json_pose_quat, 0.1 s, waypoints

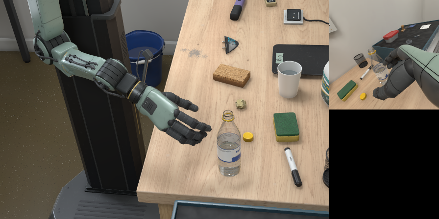R 289 441 153, -31 74 -59, 91 42 5, 80, tips 19 6 149, 27 106 150, 5 105 150, -16 106 145. Camera 1369 639 1153, -73 -19 -66, -17 98 -10
{"arm": {"position": [0.289, 0.441, 0.153], "rotation": [0.367, -0.470, -0.759, -0.262], "gripper": 0.080, "thumb": [0.019, 0.006, 0.149], "index": [0.027, 0.106, 0.150], "middle": [0.005, 0.105, 0.150], "ring": [-0.016, 0.106, 0.145]}}

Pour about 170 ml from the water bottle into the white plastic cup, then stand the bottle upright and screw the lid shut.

{"arm": {"position": [0.243, 0.432, 0.188], "rotation": [0.309, -0.456, -0.806, -0.217], "gripper": 0.075, "thumb": [0.019, 0.009, 0.148], "index": [0.027, 0.104, 0.150], "middle": [0.005, 0.103, 0.150], "ring": [-0.016, 0.103, 0.145]}}
